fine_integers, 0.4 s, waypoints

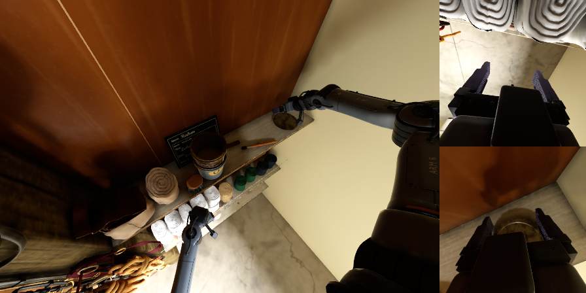R 586 -726 1321, 65 -17 -74, -26 -97 0, 94. L 389 -51 982, 0 0 -100, 0 -100 0, 94. Camera 222 -42 1867, 50 -34 -80, -56 -83 0
58588,-72588,132095,28227,-3689,10895,9400,38882,-5087,98200,-31409,2,-14,9400

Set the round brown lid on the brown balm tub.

58503,-72729,129819,28211,-3700,10907,9400,38864,-5084,98198,-31413,3,-6,9400
